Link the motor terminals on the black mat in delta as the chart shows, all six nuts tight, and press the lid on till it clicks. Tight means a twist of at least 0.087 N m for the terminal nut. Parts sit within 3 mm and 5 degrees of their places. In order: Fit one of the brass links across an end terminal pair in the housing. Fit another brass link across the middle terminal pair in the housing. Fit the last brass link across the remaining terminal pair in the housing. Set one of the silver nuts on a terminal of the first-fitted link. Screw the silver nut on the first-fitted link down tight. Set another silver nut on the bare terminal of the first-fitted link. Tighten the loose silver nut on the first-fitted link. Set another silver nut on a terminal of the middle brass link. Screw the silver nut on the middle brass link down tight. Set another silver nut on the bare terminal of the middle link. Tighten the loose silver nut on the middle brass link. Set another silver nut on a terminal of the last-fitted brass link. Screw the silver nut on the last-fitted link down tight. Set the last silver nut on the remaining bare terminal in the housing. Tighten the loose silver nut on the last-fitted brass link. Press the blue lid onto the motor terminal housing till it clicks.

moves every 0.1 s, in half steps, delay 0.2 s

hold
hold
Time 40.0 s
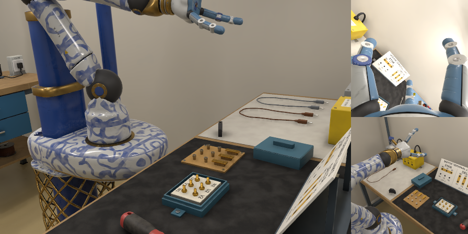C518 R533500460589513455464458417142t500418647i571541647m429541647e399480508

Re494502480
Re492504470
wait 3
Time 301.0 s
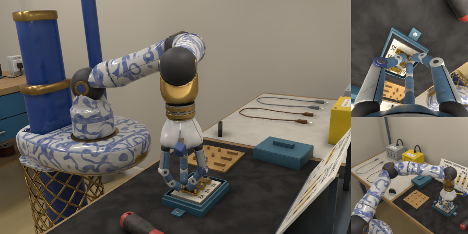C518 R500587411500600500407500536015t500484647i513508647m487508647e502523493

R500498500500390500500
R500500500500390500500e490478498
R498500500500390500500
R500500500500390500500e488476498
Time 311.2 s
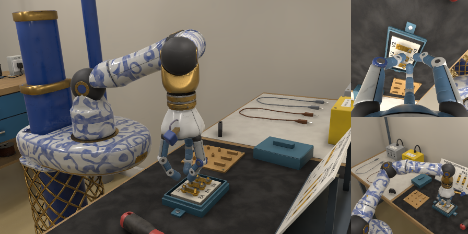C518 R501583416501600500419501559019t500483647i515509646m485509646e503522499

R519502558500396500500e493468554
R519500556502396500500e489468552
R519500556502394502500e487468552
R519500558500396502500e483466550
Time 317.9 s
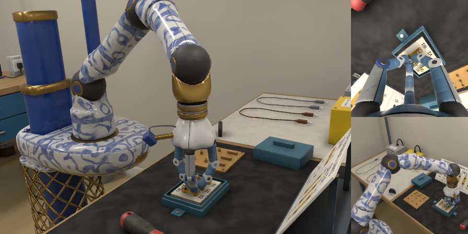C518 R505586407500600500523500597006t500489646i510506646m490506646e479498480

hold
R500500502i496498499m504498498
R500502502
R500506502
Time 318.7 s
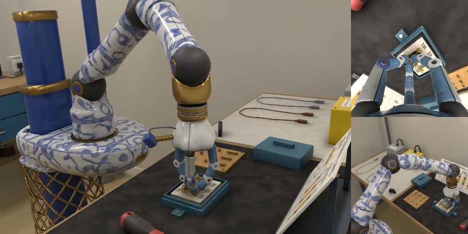C518 R505588407500600500524500597006t500489646i510506646m490505645e480498480

hold
Rt500502499i498499499m502499499
Rt500500499i499500500m501500500
Rt500499500i501501500m499500500
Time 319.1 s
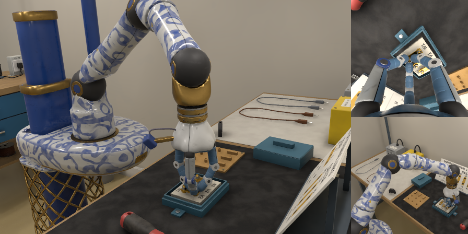C518 R505588407500600500524500597006t500489646i510506646m490506645e480498480

Rt500498500i502501500m499501500
Rt500498500m498501500
Ri502501500
R500498500
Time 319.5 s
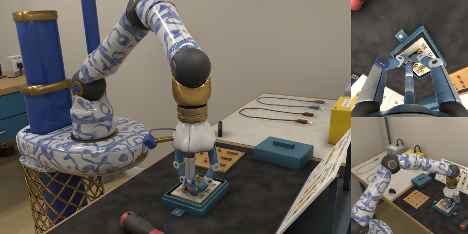C518 R505588407500600500524500597010t500487646i511506646m488506646e480498480

R500492500i502501500m501500499
R500490500t500499500m501500499
Rm500501500
Rt500499501i501500501m498501501
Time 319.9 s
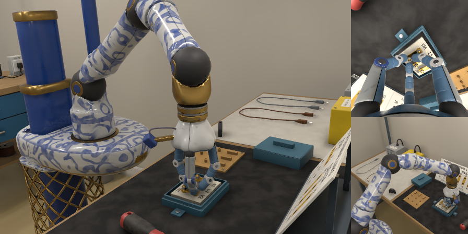C518 R505587407500600500524500597012t500486646i513507646m488507645e479498480

Rt500499501
hold
R500500500500502500500t500505500i496498500m503498501
R500500500500504500500
R500500500500504500500t500506500i495498500m504498500
R500502500t500506500i495497500m505497500
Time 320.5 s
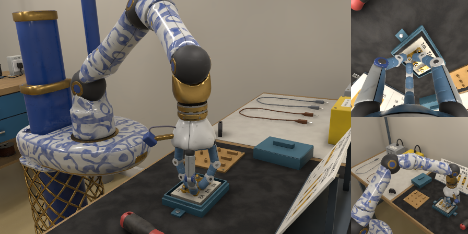C518 R505587407500600500525500597011t500487647i512507647m488507647e479498480

R500504500500510500500t500500499i495497500m505497500
R500506500500524500500t500503499i498499499m502499499
R500508500500550500500t500506497i494496496m506497496
R500508500500584500500t500508497i492496495m507496495
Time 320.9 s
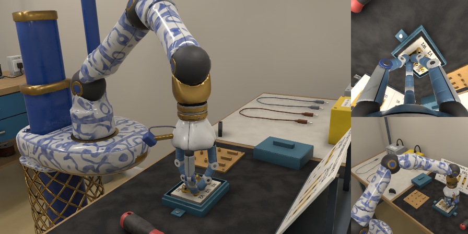C518 R505587407500600500530500595005t500490647i509505648m491505648e480498480

R500506500500606498500e526518512
R502506502500612498500
R502508502502614500500m505496497
R500510500502614500500e526526508
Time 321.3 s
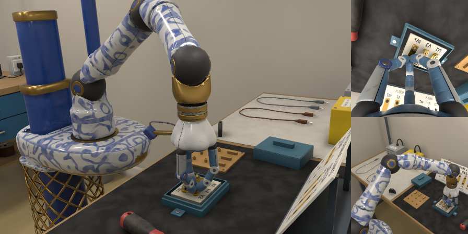C518 R505587407500600499579500561001t500492647i508504646m493504645e484501483

R500510500500616500500t500504498i493497496m506497497e528526510
R502510500500614500500t500505497i492496495m507496496e526526510
R502510500500614498500i491495495m508495495e524526508
R502510500500616498500t500506497e522526508
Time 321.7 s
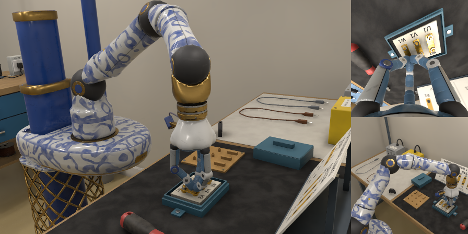C518 R505587407500600499599500484000t500495645i507504646m494504645e489505485

R500510500502616500500i491495495e522528506
R500510500502616500500e522528506
R502510502500614500500e520526508
R502510502500614500500e518526508
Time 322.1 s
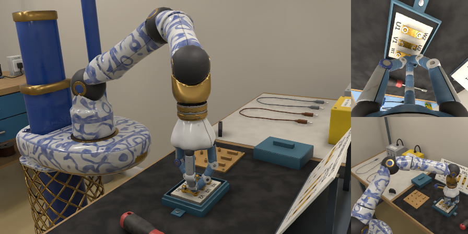C518 R505587407500600500556500417000t500494645i507504645m494504645e493510486

R502510500500614498500e518528506
R500510500500614498500e518528506
R500510500500614500500e516528504
R502510500500614500500e514524502
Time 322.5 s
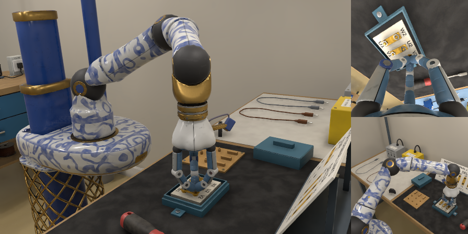C518 R505587407500600500478500403000t500495645i507504645m494505645e496515488

R502510500500614500500e514526502
R502510500500616500500e514528502
R500510502500616500500e514528502
R500510502500614500500e512524502
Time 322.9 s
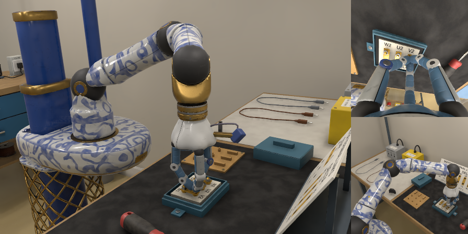C518 R505587407500600500414500449000t500495645i507504645m494505645e499520488

R500510500500614498500m508494495e512526500
R500510500500616500500e510526500
R500510502502616500500e508522500
R502510502502614500500e508524500
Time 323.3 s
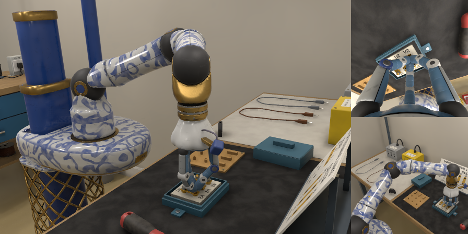C518 R505587407500600499404501528000t500494645i507504645m494505645e501524489

R500510500500590500500e508520500
R500510500500546500500
hold
R500510502502502500500
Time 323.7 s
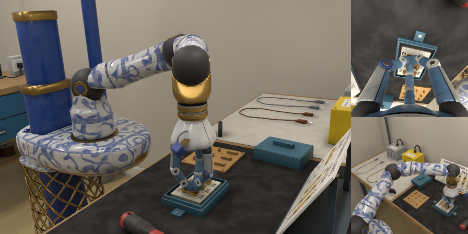C518 R505587407500600500441500581000t500494645i507504645m494504645e502527489

hold
Rt500505497i492496495m507495496
R502506500t500499499i498499498m501498498
R502502500500494500500t500493501i504503501m495502501
R500500500500484500500t500491502i506504502m493503502
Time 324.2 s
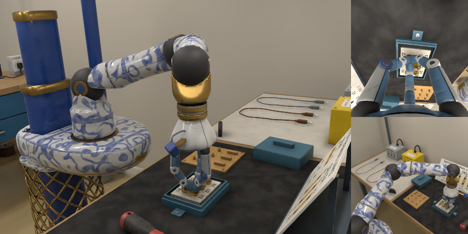C518 R505587407500600500447500584000t500494645i507504645m494504645e502527489

R498500500500456500500t500492502i506504502
R498500500500420500500i506504501m496502501e496490500
R500500500500396500500t500499500i502501500
R500500500500388502500
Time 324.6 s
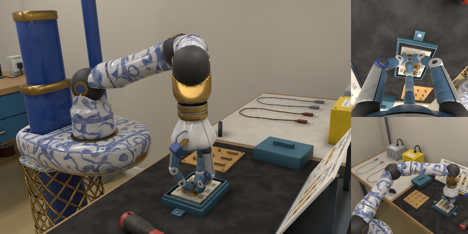C518 R505587407500600500429500570013t500485647i513507647m488507646e501525489

R500498500500388502500e492480498
R500498500500386500500
R500500500500386500500e492482498
R500500500500386500500i499500500
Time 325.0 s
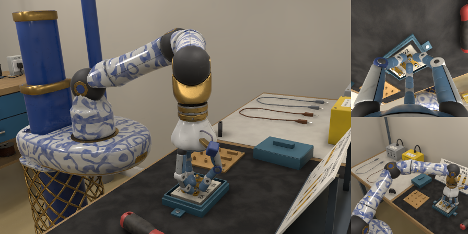C518 R506587407500600500400500498015t500485647i514508647m487507646e499521489

R500500500500386500500e490482498
R500498500500386500500
R498500500500386502500
R500500500500386500500e488478496
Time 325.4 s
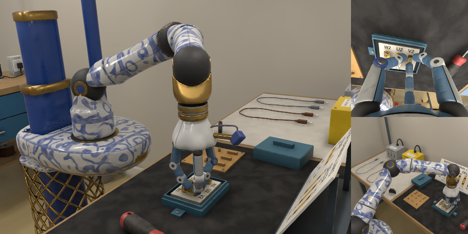C518 R505587407500600500433500426015t500485647i513508646m487508646e497517488

R500500500500388500500
R500498500500386500500
R500498500500386502500e484480494
R500500500500388502500
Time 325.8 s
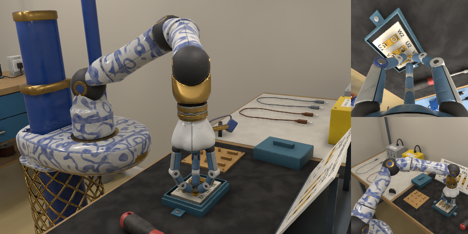C518 R505587407500600500509500400015t500485647i513508646m487508646e494511487

R500500500500388502500
R498498500500386500500e480476492
R500498500500386500500
R500500500500386500500
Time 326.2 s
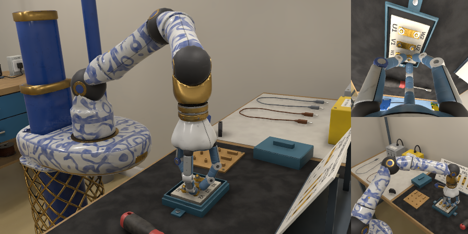C518 R505587407500600500578500438015t500485647i513508646m487508646e490507486

R500500498500386502500e480482490
R500500500500388502500
R500500500500386502500e482484490
R498498500500386500500
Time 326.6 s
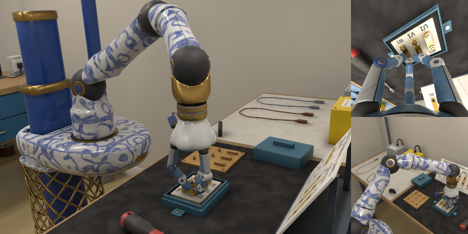C518 R505587407500600500599500515015t500485647i513508646m487508646e486503483

R500500500500386500500
R500500500500388500500e480488488
R500500500500412500500
R500500500500454500500
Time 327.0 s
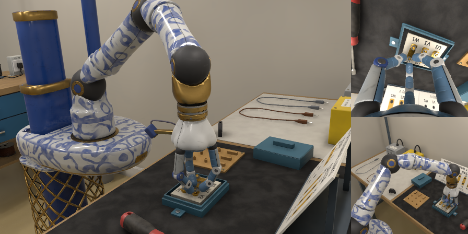C518 R505587407500600500556500583015t500485647i513508646m487508646e481499481

hold
hold
hold
R500498502500490500500t500505500i496497500m504498500
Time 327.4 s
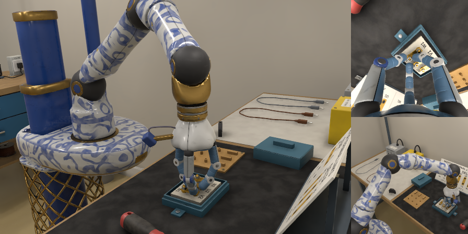C518 R505587407500600500529500596015t500485647i513508646m487508646e480498480

R500498502500482500500
R498500500500486500500t500505500i496497500m504498500
R500504500500498500500t500505500i495497500m505497500
R500506500500516500500t500505500
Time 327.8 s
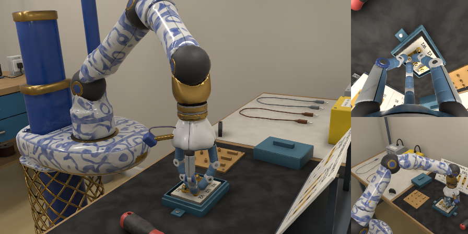C518 R505587407500600500521500598007t500489647i510506647m489506647e479498480

R500506500500534500500t500502499i498499499m502499499
R500508500500568500500t500504497i494497496m506497496
R500508500500598500500t500505496i492496495m507495495e526518512
R500506502500612500500m506495496e530522514
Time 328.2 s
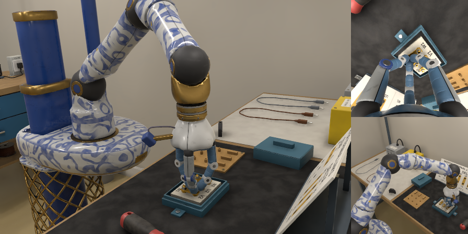C518 R505587407500600500532500595003t500491648i509505647m491505647e480498480

R500508500502616500500
R500508500502618500500t500503499m505496497
R500508500500618500500t500504498i493497496m507496496e528524510
R500508500500618500500t500505498i492496496m508495496e530528512
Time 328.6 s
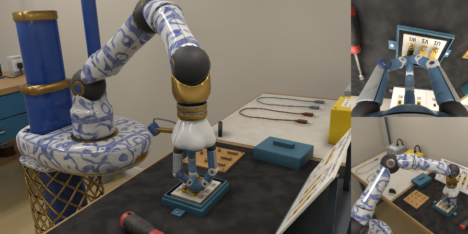C518 R505587407500600500592500539000t500494645i507503645m493504645e485502483

R500508500500616500500i491495495m509494495e526528510
R500508500500618500500e522526508
R500510500500618500500t500506497e522526508
R500510500500616498500e522526506
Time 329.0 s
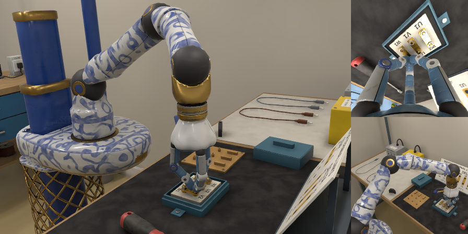C518 R505587407500600500591500458000t500494645i507504645m494505645e490507486

R500510500500616498500e522528506
R500510502502616500500e520528506
R500510502502616500500e520530504
R500510502500616500500e518528504
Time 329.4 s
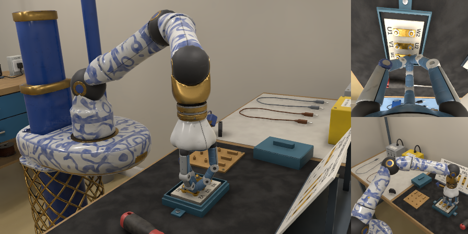C518 R505587407500600499531499405000t500494645i506504645m494504645e494512487

R500510502500618500500e518528504
R500510502500618500500e516526504
R500510502502616500500e516530502
R500510502502616500500e514528502
